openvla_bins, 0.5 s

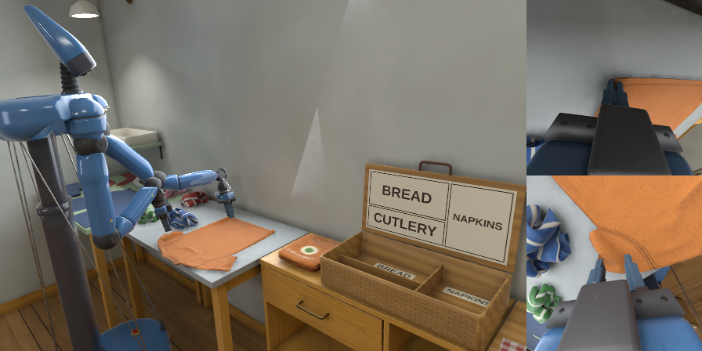R -449 239 1773, 19 88 44, 17 42 -89, 37. L -171 211 1983, 24 97 9, 66 -9 -75, 4. Base. Camera 1547, -7 -96 -27

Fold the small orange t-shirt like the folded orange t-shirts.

107 133 152 126 184 164 99 126 128 130 113 132 115 0 128 128 128
